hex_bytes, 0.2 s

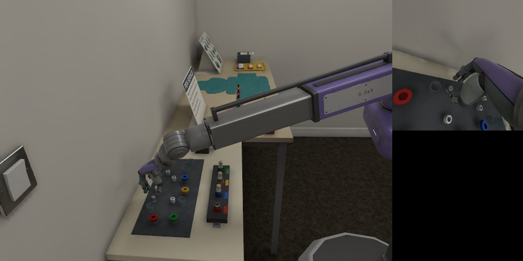R -185 625 790, 0 100 0, -85 0 53, 29, tips 15 26 122, 24 69 123, 6 69 122, -9 32 78, -18 32 70. Base. Camera 671, -3 46 89, 100 6 0

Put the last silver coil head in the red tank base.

8067FD85A800800800BE07FE83C8018017DD7FD8017DD802800800800800800800800800800
